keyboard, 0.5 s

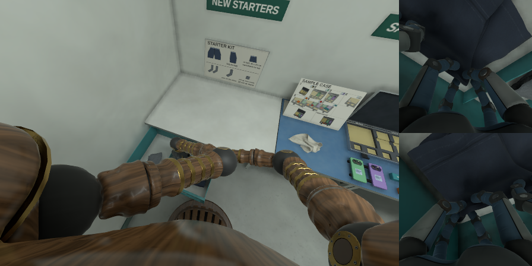R 29 1070 385, 0 99 13, 1 -13 99, 7, tips 0 -10 178, 33 -2 179, 0 16 179, -32 -1 178. L -126 1072 447, 5 99 12, -41 13 -90, 8, tips 0 3 174, 33 1 179, 2 -25 184, -33 0 179. Base. Head 10 58. Camera 1765, 0 85 53, 100 0 0

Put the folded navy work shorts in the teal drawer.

R> d4 f8 w9 i1 x6 L> d3 f7 w10 i1 x8
